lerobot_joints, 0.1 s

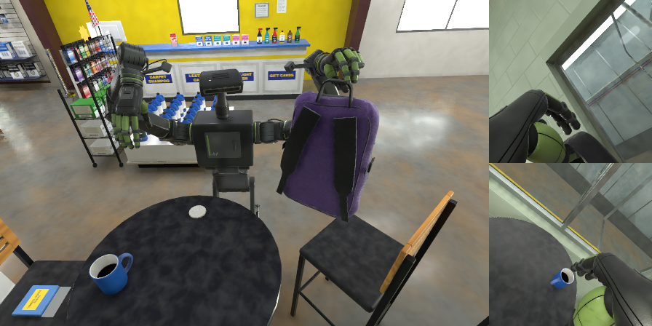R joints 137 31 -78 70 -87 109 -140, 456 -183 397, 0 0 -100, 100 0 0, 96, tips 15 -12 123, 21 106 124, 4 106 125, -13 107 122, -28 104 102. L joints 124 58 -54 95 46 -76 33, 475 384 539, 87 18 -45, -44 -10 -89, 14, tips 15 -32 124, 24 -61 126, 6 -62 125, -10 -40 66, -21 -39 60. Torso joints 461. Camera 1097 154 744, -81 -4 -58, -3 100 -4
{"right_j1.pos": 137.4, "right_j2.pos": 30.7, "right_j3.pos": -77.8, "right_j4.pos": 69.7, "right_j5.pos": -87.4, "right_j6.pos": 109.4, "right_j7.pos": -139.6, "right_grip.pos": 100, "right_thumb_x.pos": 14.9, "right_thumb_y.pos": -12.0, "right_thumb_z.pos": 123.1, "right_index_x.pos": 21.1, "right_index_y.pos": 105.6, "right_index_z.pos": 124.2, "right_middle_x.pos": 3.9, "right_middle_y.pos": 106.3, "right_middle_z.pos": 125.3, "right_ring_x.pos": -12.6, "right_ring_y.pos": 106.7, "right_ring_z.pos": 121.6, "right_little_x.pos": -28.1, "right_little_y.pos": 104.4, "right_little_z.pos": 102.2, "left_j1.pos": 124.4, "left_j2.pos": 58.1, "left_j3.pos": -54.3, "left_j4.pos": 94.8, "left_j5.pos": 46.5, "left_j6.pos": -76.0, "left_j7.pos": 33.1, "left_grip.pos": 15, "left_thumb_x.pos": 14.8, "left_thumb_y.pos": -32.0, "left_thumb_z.pos": 123.9, "left_index_x.pos": 23.8, "left_index_y.pos": -61.0, "left_index_z.pos": 125.8, "left_middle_x.pos": 6.3, "left_middle_y.pos": -61.8, "left_middle_z.pos": 125.1, "left_ring_x.pos": -9.5, "left_ring_y.pos": -40.2, "left_ring_z.pos": 66.1, "left_little_x.pos": -21.4, "left_little_y.pos": -38.9, "left_little_z.pos": 59.6, "t1.pos": 461.3}

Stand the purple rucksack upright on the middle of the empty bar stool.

{"right_j1.pos": 137.5, "right_j2.pos": 30.9, "right_j3.pos": -77.8, "right_j4.pos": 69.7, "right_j5.pos": -87.4, "right_j6.pos": 109.4, "right_j7.pos": -139.7, "right_grip.pos": 100, "right_thumb_x.pos": 14.9, "right_thumb_y.pos": -12.0, "right_thumb_z.pos": 123.1, "right_index_x.pos": 21.1, "right_index_y.pos": 105.6, "right_index_z.pos": 124.3, "right_middle_x.pos": 3.9, "right_middle_y.pos": 106.3, "right_middle_z.pos": 125.3, "right_ring_x.pos": -12.6, "right_ring_y.pos": 106.7, "right_ring_z.pos": 121.6, "right_little_x.pos": -28.1, "right_little_y.pos": 104.3, "right_little_z.pos": 102.2, "left_j1.pos": 128.3, "left_j2.pos": 60.4, "left_j3.pos": -56.7, "left_j4.pos": 93.0, "left_j5.pos": 40.3, "left_j6.pos": -81.6, "left_j7.pos": 30.2, "left_grip.pos": 0, "left_thumb_x.pos": 15.8, "left_thumb_y.pos": -43.9, "left_thumb_z.pos": 121.0, "left_index_x.pos": 23.8, "left_index_y.pos": -61.1, "left_index_z.pos": 125.9, "left_middle_x.pos": 5.9, "left_middle_y.pos": -61.3, "left_middle_z.pos": 125.2, "left_ring_x.pos": -9.6, "left_ring_y.pos": -40.1, "left_ring_z.pos": 66.0, "left_little_x.pos": -21.2, "left_little_y.pos": -39.0, "left_little_z.pos": 59.7, "t1.pos": 460.6}
